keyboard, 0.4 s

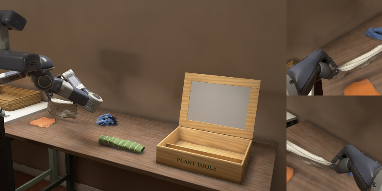R -451 560 1948, -17 98 9, 46 0 89, 0, tips 15 37 125, 17 52 126, 6 45 63, -10 43 57, -22 42 52. L -650 559 2050, 17 98 -9, -46 0 -89, 0, tips 16 -36 125, 17 -51 125, 7 -45 63, -10 -43 56, -22 -41 51. Base. Camera 1538, 1 25 97, 100 -2 0

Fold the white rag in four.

R> f23 w2 k1 L> d1 f24 w2 k1 j1
